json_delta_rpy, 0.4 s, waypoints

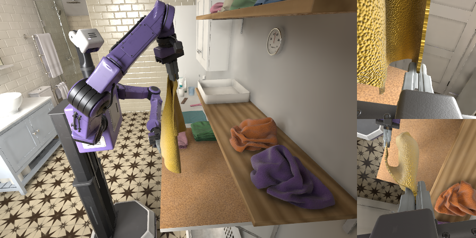R 441 -238 1457, 15 17 -97, 86 47 22, 6. L 364 -196 1083, 14 -99 -10, -99 -14 0, 3. Base. Camera 375 -940 1647, 10 88 -47, 99 -13 -3

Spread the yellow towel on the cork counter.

{"right": {"position": {"x": -1.8, "y": -5.5, "z": -9.1}, "rotation": {"roll": 0.0, "pitch": 0.0, "yaw": -1.5}, "grip": 0.04}, "left": {"position": {"x": -0.1, "y": 15.5, "z": -6.4}, "rotation": {"roll": 3.1, "pitch": -0.6, "yaw": 0.0}, "grip": 0.01}}
